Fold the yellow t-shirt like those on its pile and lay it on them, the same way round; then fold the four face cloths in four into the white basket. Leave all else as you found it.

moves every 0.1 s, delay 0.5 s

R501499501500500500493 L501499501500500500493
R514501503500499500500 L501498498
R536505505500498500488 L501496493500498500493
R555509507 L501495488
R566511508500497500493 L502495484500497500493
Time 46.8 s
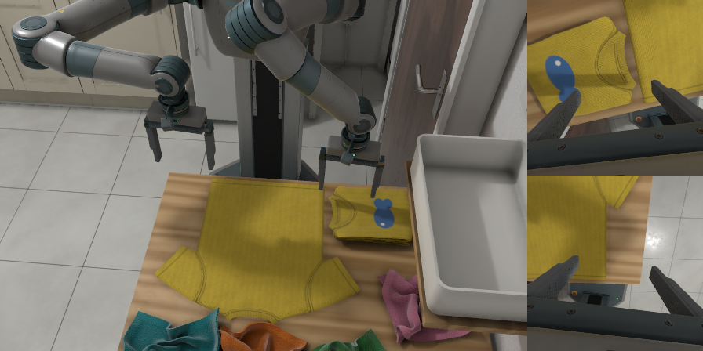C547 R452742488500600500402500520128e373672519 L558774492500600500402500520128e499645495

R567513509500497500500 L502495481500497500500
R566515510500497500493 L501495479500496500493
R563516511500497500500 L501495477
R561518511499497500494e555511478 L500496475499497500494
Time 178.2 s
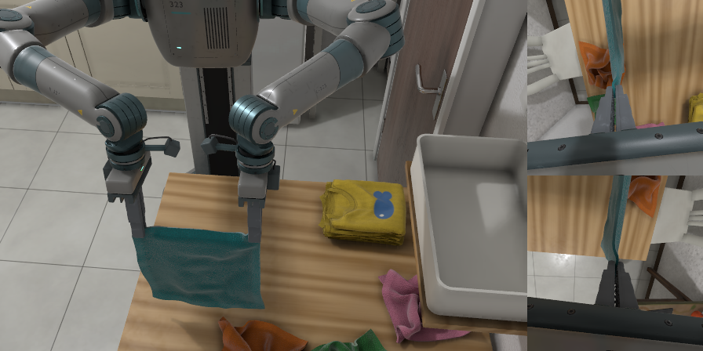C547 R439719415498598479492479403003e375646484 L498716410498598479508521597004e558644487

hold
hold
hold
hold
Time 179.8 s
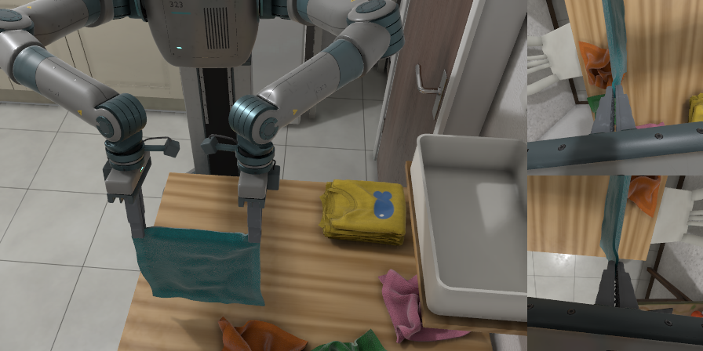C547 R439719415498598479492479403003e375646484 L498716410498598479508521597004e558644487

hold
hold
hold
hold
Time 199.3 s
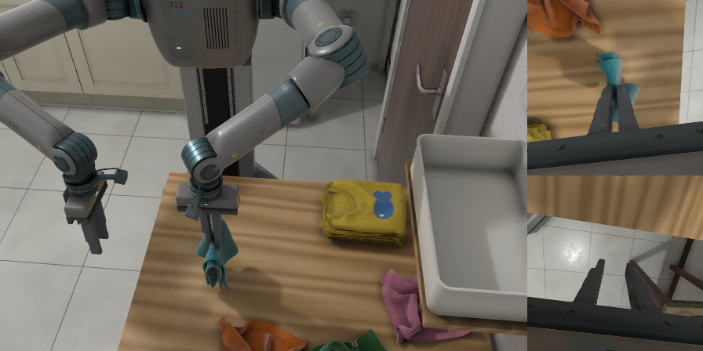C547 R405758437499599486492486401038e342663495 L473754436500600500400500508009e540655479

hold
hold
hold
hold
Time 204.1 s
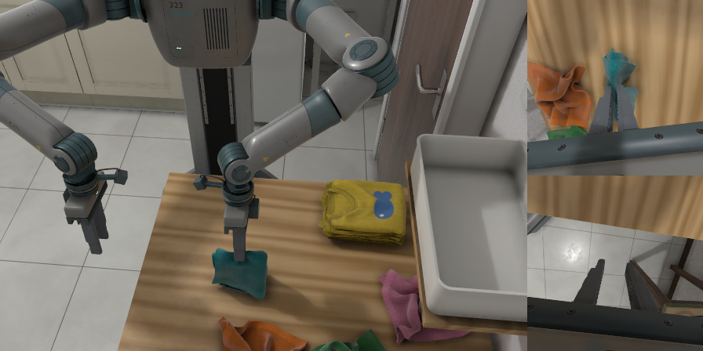C547 R405758437499599486492486401038e342663495 L488765433499598480508520598008e558664482

L502519525491500501500
L502518524491500501500
L502517523491500501500
L502516523491500501500
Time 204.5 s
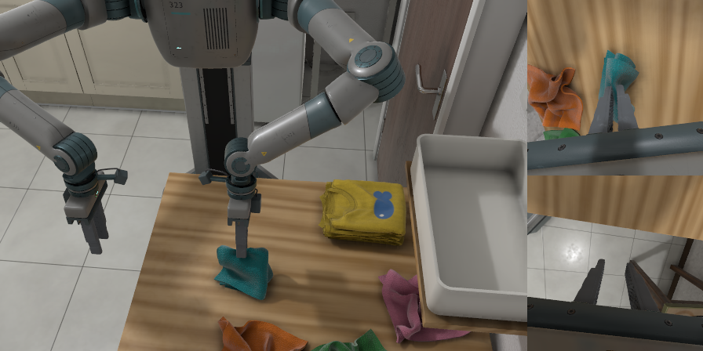C547 R405758437499599486492486401038e342663495 L489773440498595470508530595008e561667483

L502515522491500501500
L502513522491500501500
L502511522492500501500
L502509522492500501500e501520501
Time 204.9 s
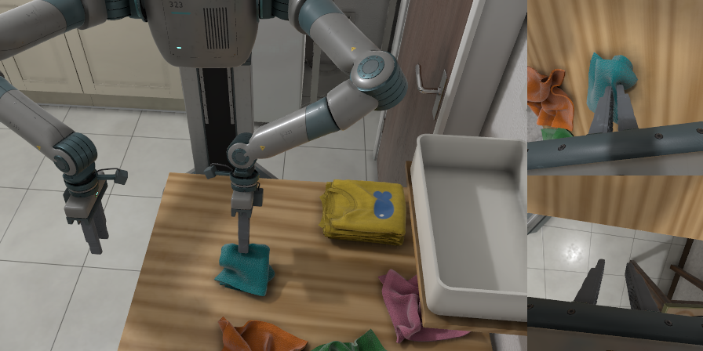C547 R405758437499599486492486401038e342663495 L489780448497592460507540591008e563673484

L501508521493500501500e500519501
L501506521494500501500
L501505520495500501500
L502504520495500500500
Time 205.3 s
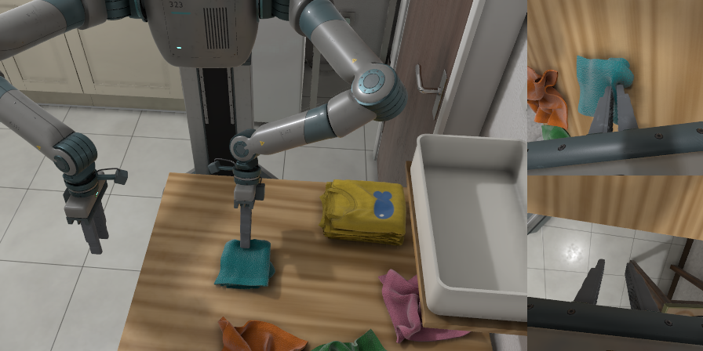C547 R405758437499599486492486401038e342663495 L490785455496588452507548587008e565682484

L502504519495500500500e502523504
L502502514e504520505
Le504513504
hold
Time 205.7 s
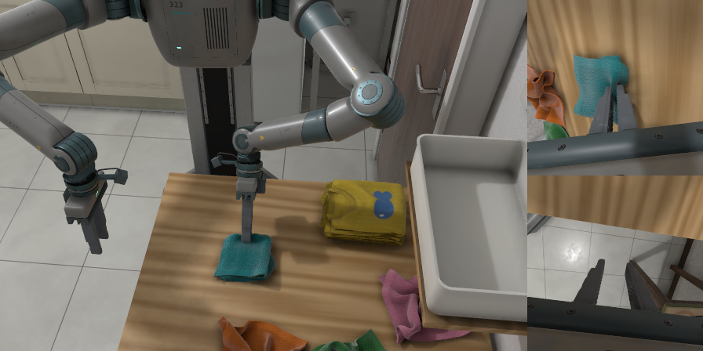C547 R405758437499599486492486401038e342663495 L490787462495584445507555583008e565688485

hold
hold
L500489493501500500500
L500478485502500500500
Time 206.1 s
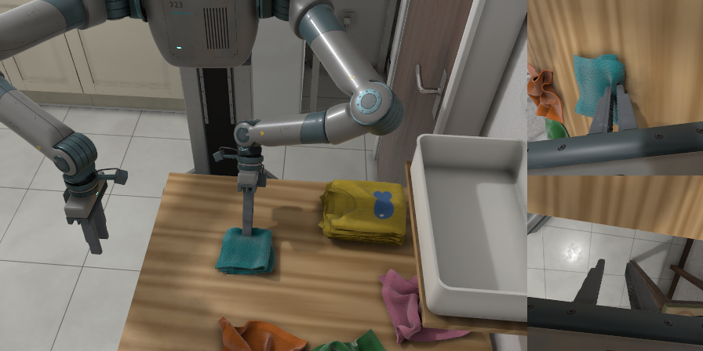C547 R405759437499599486492486401038e342663495 L490788467495581442506559581008e566695486

L500466477502500500500
L500460474503500500500e505458499
L500456471e505453499
L500453469502500500500
L501450467502500500500
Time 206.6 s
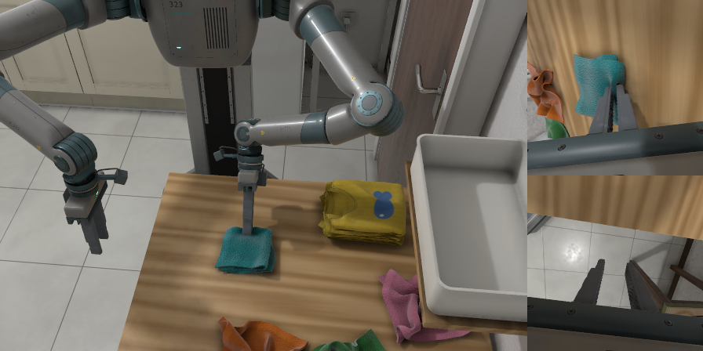C547 R405759437499599486492486401038e342663495 L490788467495581442506559581008e566695486

L503448466
L504446466501500500500
L506445469501500499500
L507444471500499499500e505457510
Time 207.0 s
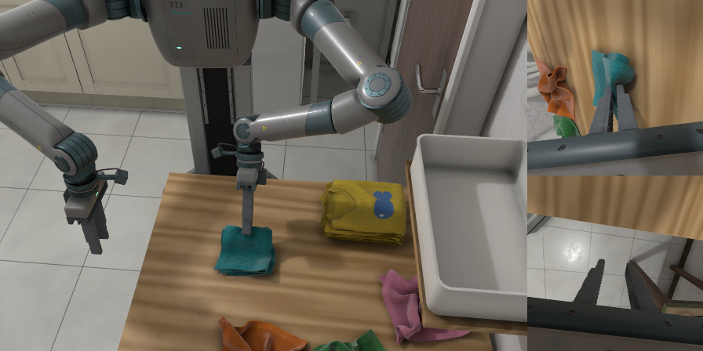C547 R405759437499599486492486401038e342663495 L491777459495583444506556583008e569683486

L509444474499499498500
L511443476497498498500
L513442477497498498500
L515441479497498497500
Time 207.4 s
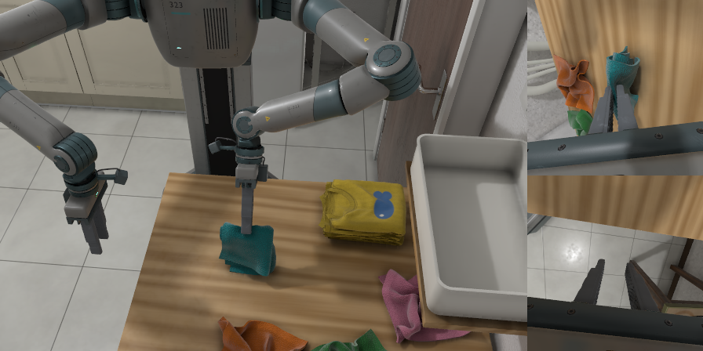C547 R405758437499599486492486401038e342663495 L491761448495584446507554584008e571668488

L517440479497498497500e506466515
L518440480496498497500e506467516
L520440480496498497500
L521441480496498497500
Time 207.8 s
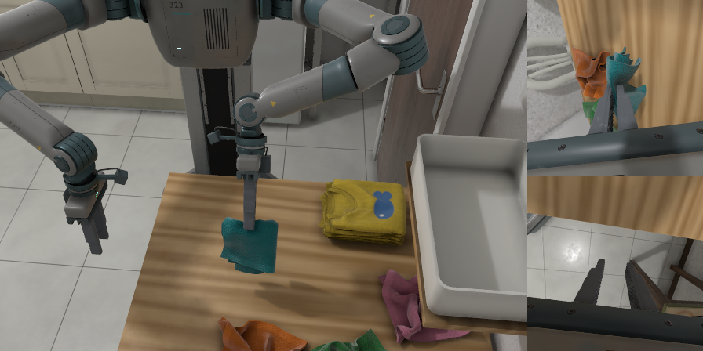C547 R405758437499599486492486401038e342663495 L494743439497584446507554584008e573654492

L523442480497498497500
L524444481497498497500
L525445481496498498500e506481515
L526448481496498498500e506482515
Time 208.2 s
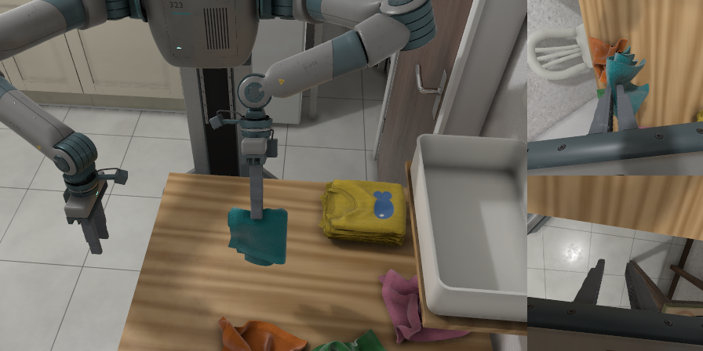C547 R405758437499599486492486401038e342663495 L499724431501582443507557582008e576643497

L528450480496498498500
L530453480497499498500
L532453479497499499500
L535453477496500499500
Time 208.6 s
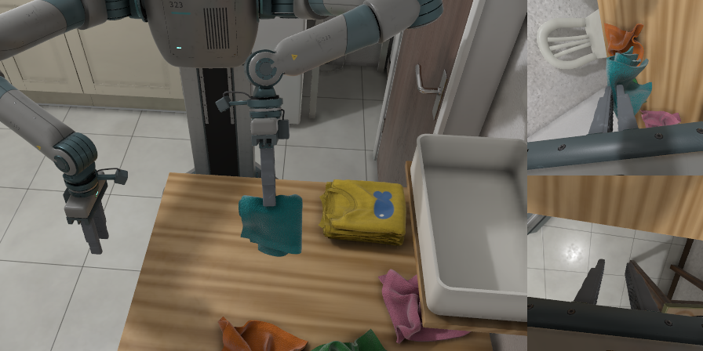C547 R405758437499599486492486401038e342663495 L507706425505580441507559581008e578635502

L538453476496500500500
L542453475496500500500e509496511
L545454476e508496510
L547456476496500500500e507497508
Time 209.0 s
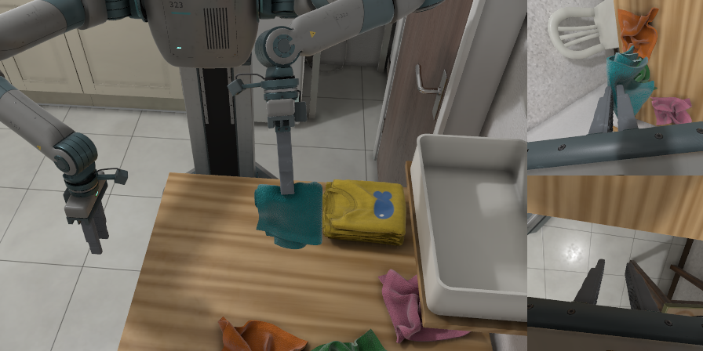C547 R405758437499599486492486401038e342663495 L515689418508578438507561579008e581630508

L549459476e507500506
L550464477496500500500e507502505
L550469479496499500500
L549477481496499500500
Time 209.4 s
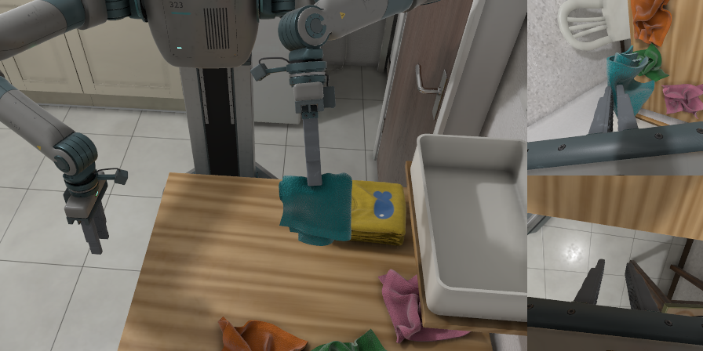C547 R405758437499599486492486401038e342663495 L527675410508577436507563577008e585628512

L548483484496499500500
L547490486
L547494488
L545497489498500500500e506509500
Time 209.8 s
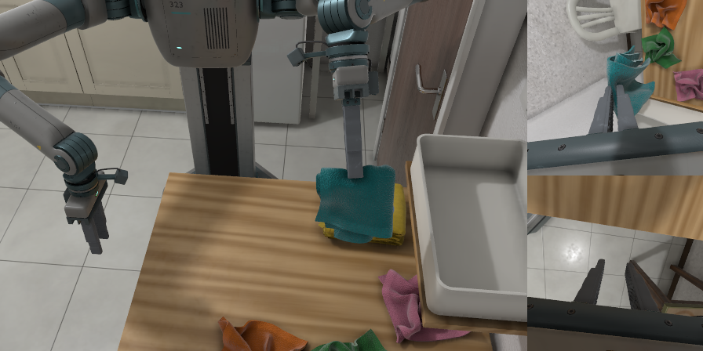C547 R405758437499599486492486401038e342663495 L543662402507575434507565575008e587628515

L545498489e505509500
L545499490e504508498
L544498490e502509496
L544498490e501509495
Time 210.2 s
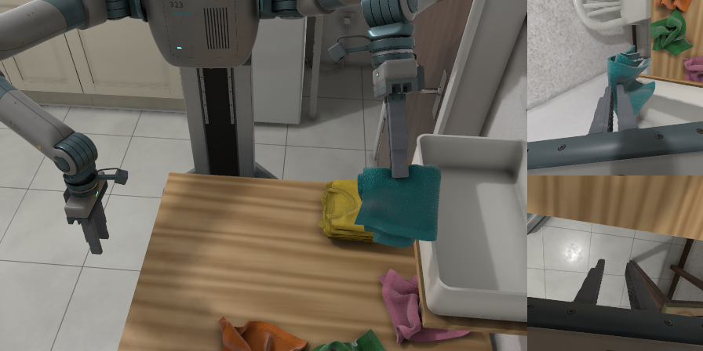C547 R405758437499599486492486401038e342663495 L559656397508573432506568573008e590630516

L544498490498500500500e500509494
L544499491
L544499491
L543498492
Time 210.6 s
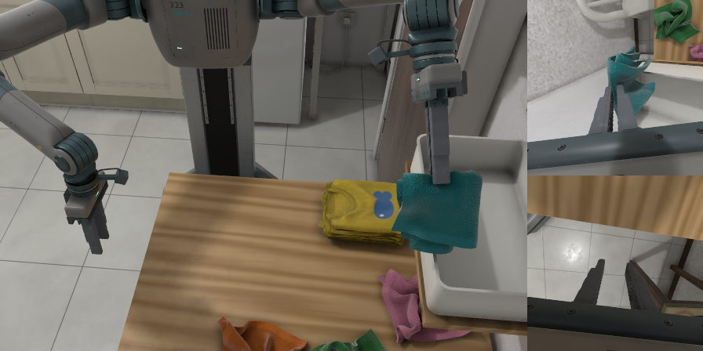C547 R406758437499599486492486401038e342663495 L574655393507572431506568573008e593633517

L540498492
L528499495
hold
L504498500
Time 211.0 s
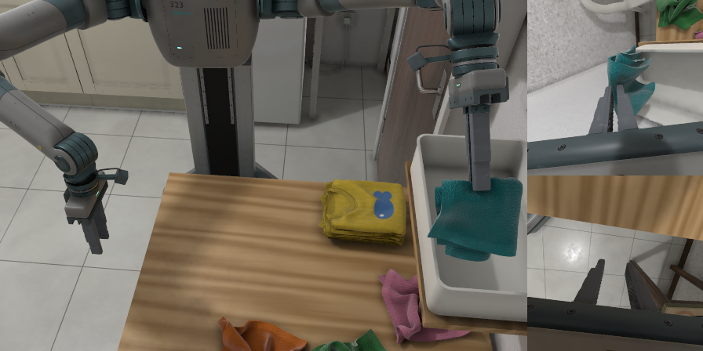C547 R406758437499599486492486401038e342663495 L589655389507572431506569572008e594635516

hold
hold
hold
hold
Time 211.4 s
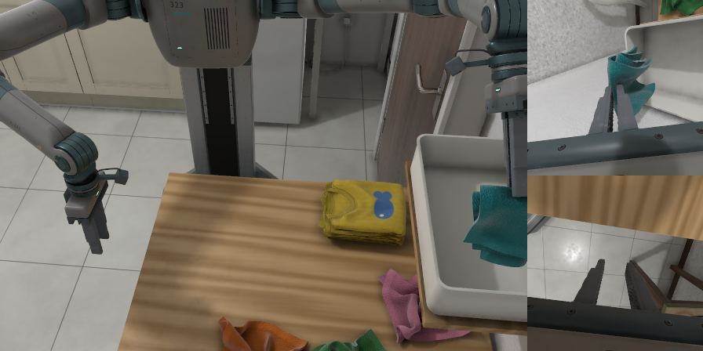C547 R406758437499599486492486401038e342663495 L602655387507572431506569572008e592638513

hold
L498498502499500500500
hold
hold
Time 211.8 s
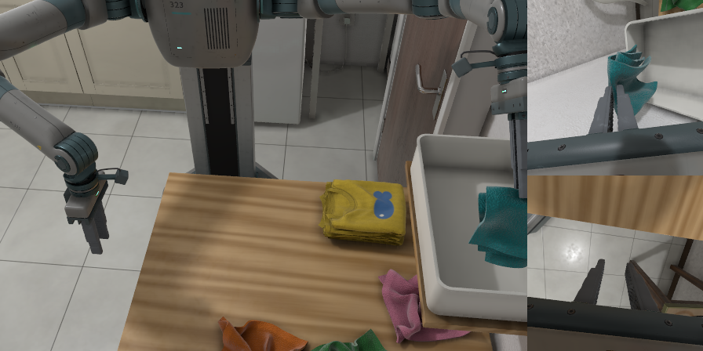C547 R406758437499599486492486401038e342663495 L604655386507572431506569572008e592638513

L498498502
hold
hold
hold
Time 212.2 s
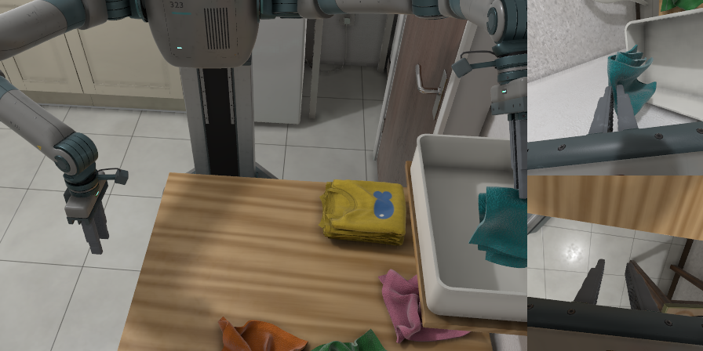C547 R406758437499599486492486401038e342663495 L603655386507572431506569572008e592638513

L498508497
L498519492
L498527488
L499530487e496514488
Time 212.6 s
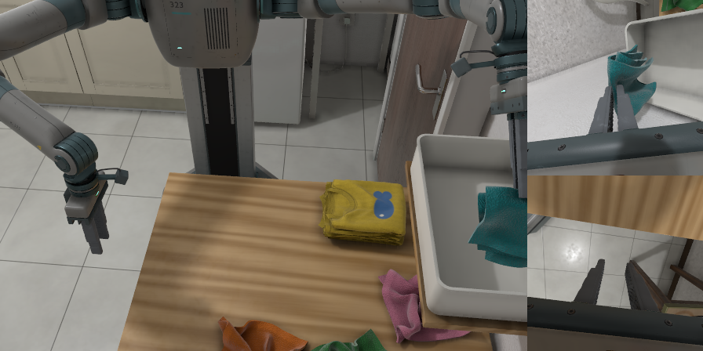C547 R406758437499599486492486401038e342663495 L603655386507571430506569572008e592638513

L499529488e496513489
L499528489e495512489
L498526490
L498526491500500500500
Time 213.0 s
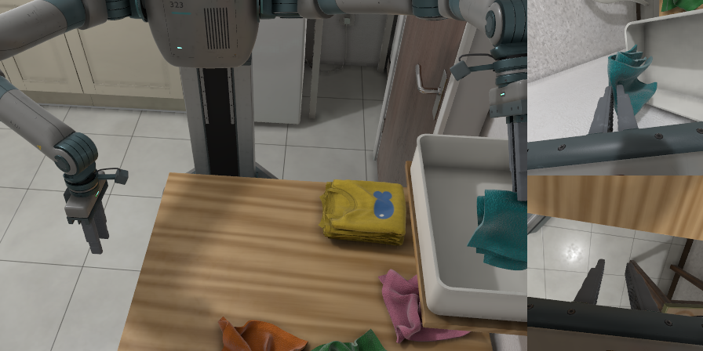C547 R406758437499599486492486401038e342663495 L603658385507571430506569572008e592639512

L499526492501500500500
L499525492
L499523494501500499500
L499520496502500499500
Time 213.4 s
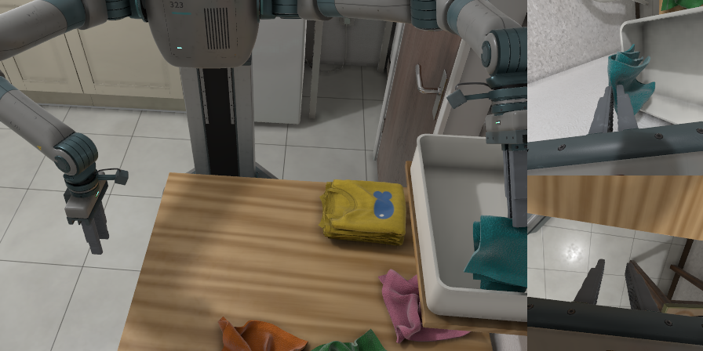C547 R406758437499599486492486401038e342663495 L603668380507571430506569572008e592643510

L499516501503500499500
L499513505504500500500
L499511510504500500500
L500510514504500499500
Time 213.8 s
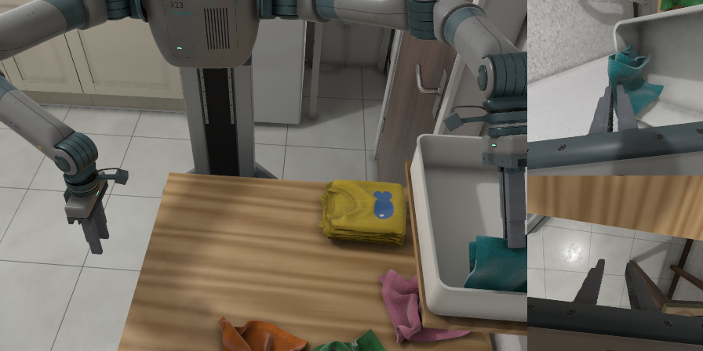C547 R406758437499599486492486401038e342663495 L603677377507572431506568573008e590647507

L501510517505500499500
L501510519505500499500
L501512519506500500500
L501514519507500499500
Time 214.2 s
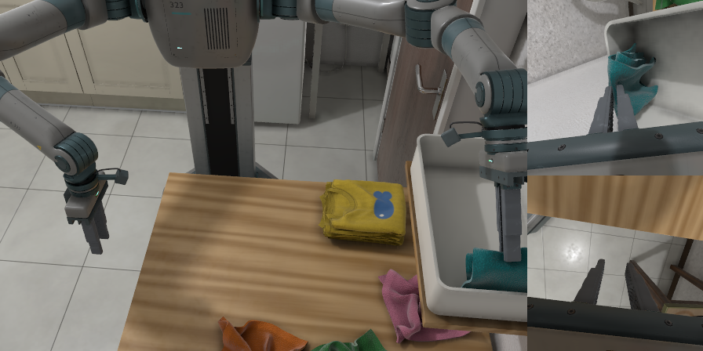C547 R406758437499599486492486401038e342663495 L603683376508574434507566575008e589650505

L500515519508500499500e499500500
L500517519508500499500
L500517520508500499500
L501518520508500500500
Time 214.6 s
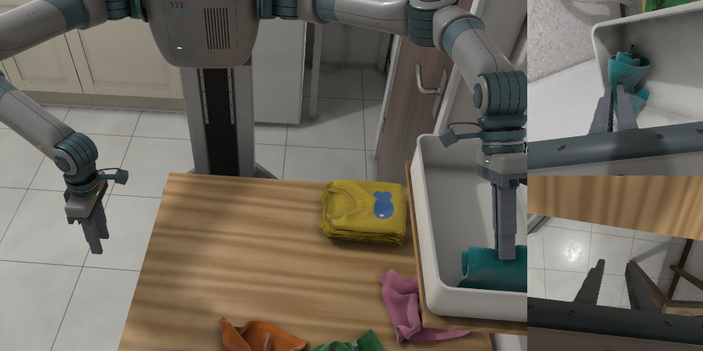C547 R406758437499599486492486401038e342663495 L604687380508578438507562578008e592650507

L501517520507500500500
L500518519508500500500
L500517519508500499500
L500517519508500499500
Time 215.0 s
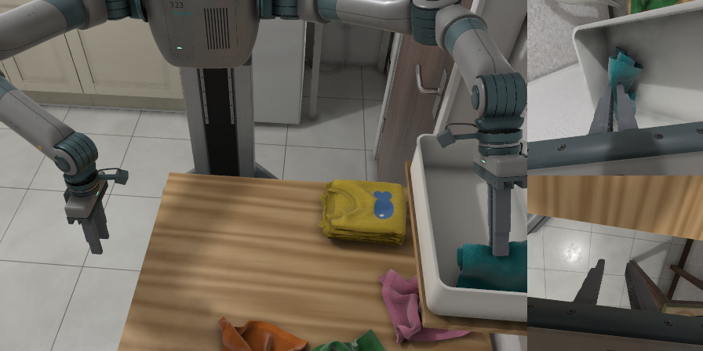C547 R406758437499599486492486401038e342663495 L604692386509582444507556583008e594650509

L500516518508500499500
L501516518508500499500
L501515516507500499500e497501498
L501514516506500499500
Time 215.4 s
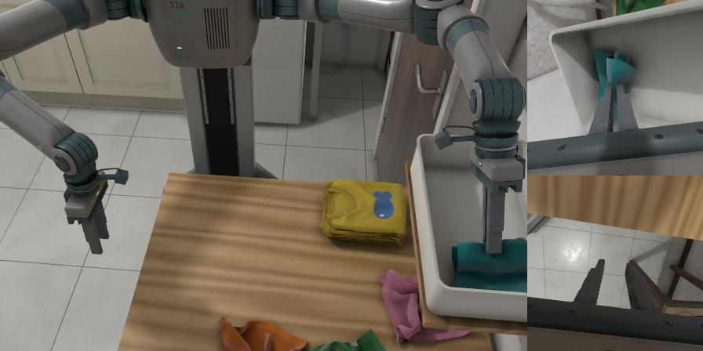C547 R406758437499599486492486401038e342663495 L605698392509586450507549587008e596652510

L500512515506500499500
L500511514506500499500
L499510513
L499509512505500500500
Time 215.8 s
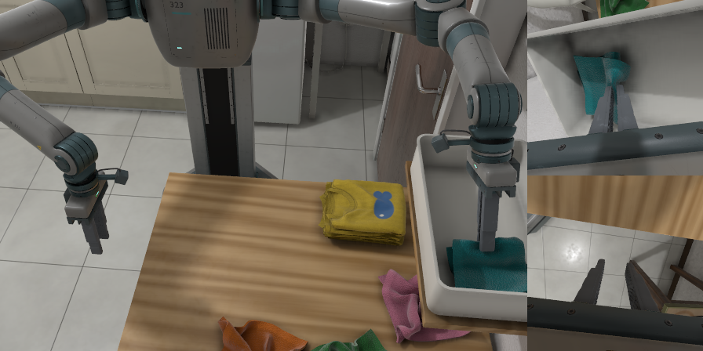C547 R406758437499599486492486401038e342663495 L605704397510590458508541591008e597653511

L500506509
hold
hold
hold
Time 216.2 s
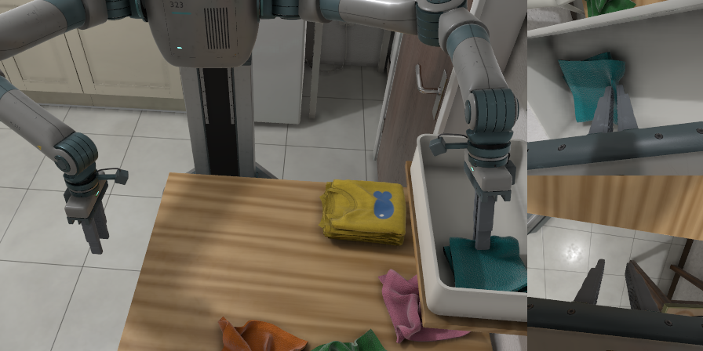C547 R406758437499599486492486401038e342663495 L606709401511593464508535593007e597653511

hold
hold
hold
L499501502502500499504
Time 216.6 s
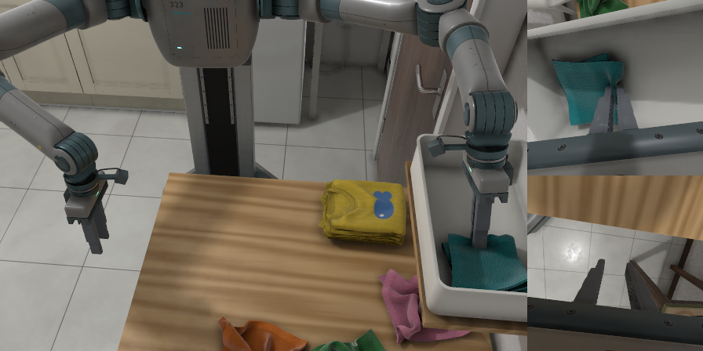C547 R406758437499599486492486401038e342663495 L606711404510594467508532594007e598653512

L499501503503500499515
L499501502503500499500
L499499502503500499500
L499497505503500500500
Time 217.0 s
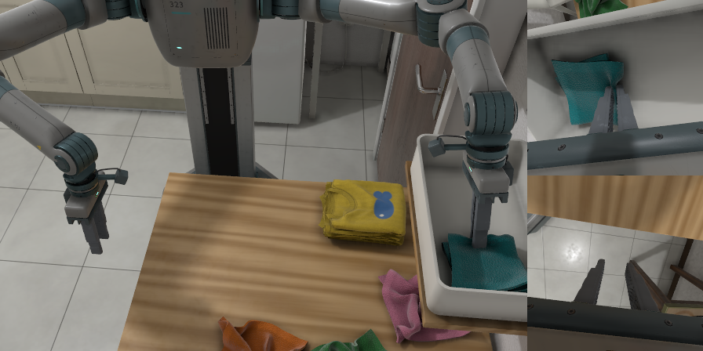C547 R406758437499599486492486401038e342663495 L606711404510594467508532594007e598653512

L500495507504500500504
L500493510505500500500
L500490511505500499500
L500486512
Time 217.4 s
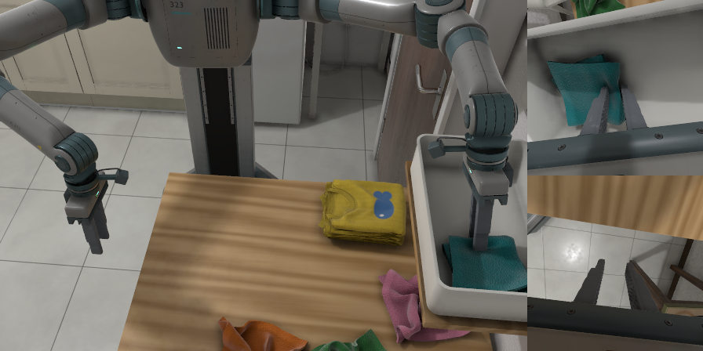C547 R406758437499599486492486401038e342663495 L606712404511595470508529595023e597653511

L500482511502500499500
L500477510502500500500
L499472508501500500505
L497465503497500500500
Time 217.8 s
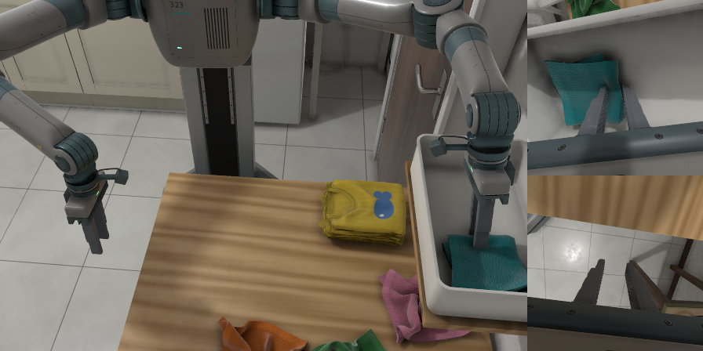C547 R406758437499599486492486401038e342663495 L606711406511596474508525596027e595653509

L495458497491500501508e501484508
L493447489487500501500e499481508
L493442485486500501500e495480505
L493454487489500501500
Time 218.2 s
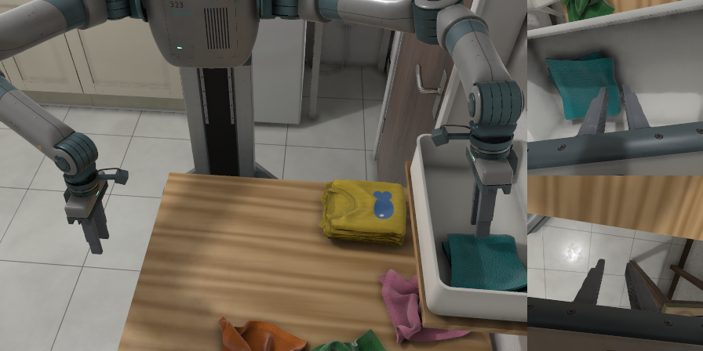C547 R406758437499599486492486401038e342663495 L606705409512597477509522597027e595650510

hold
L497490498
L499497500
hold
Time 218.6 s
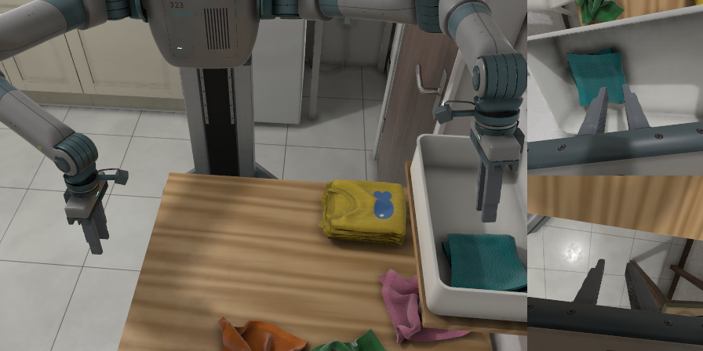C547 R406758437499599486492486401038e342663495 L605692407511594468508531595029e595646513

hold
hold
hold
hold
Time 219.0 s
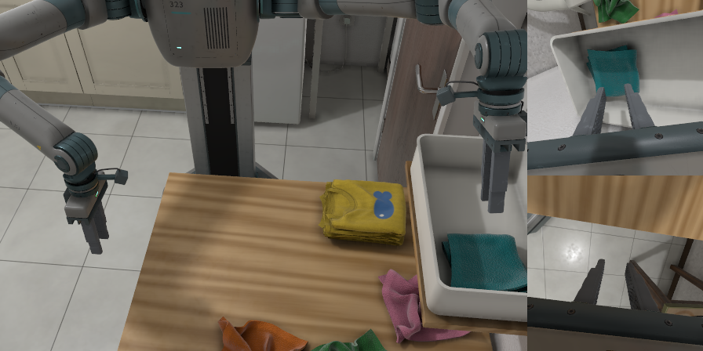C547 R405758437499599486492486401038e342663495 L604683404510592462508538592035e595642513

L486497501
L472495501500499499500
L460494500500499498500
L456495501
L454497501500499498500e488492494
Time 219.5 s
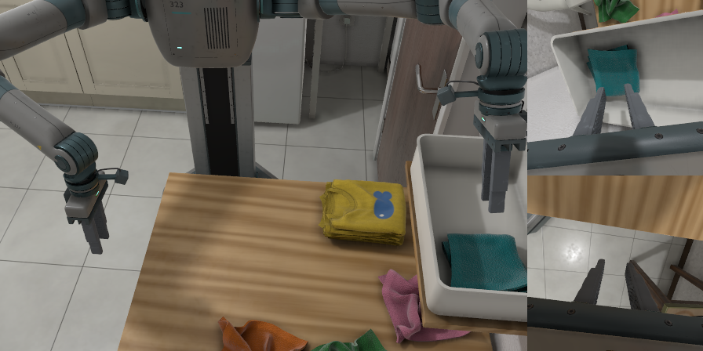C547 R406758437499599486492486401038e342663495 L604683404510592462508538592035e595642514

L454498502e487491493
L453500503
L451502504501501500500
L448506505502501501500
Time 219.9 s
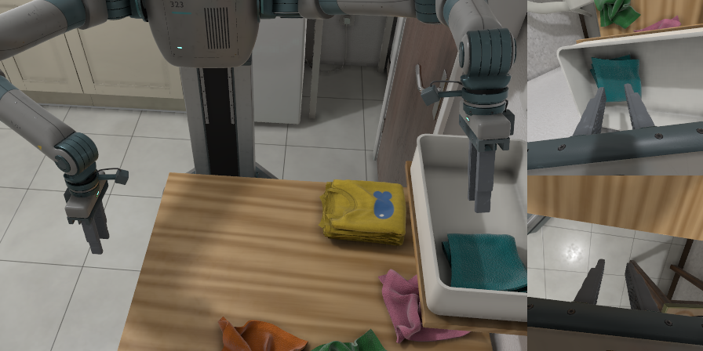C547 R406758437499599486492486401038e342663495 L596682404512592462508538592035e594641513

L446509506503501502497
L445514506503501503500e483498486
L445517507
L444520507502501503500
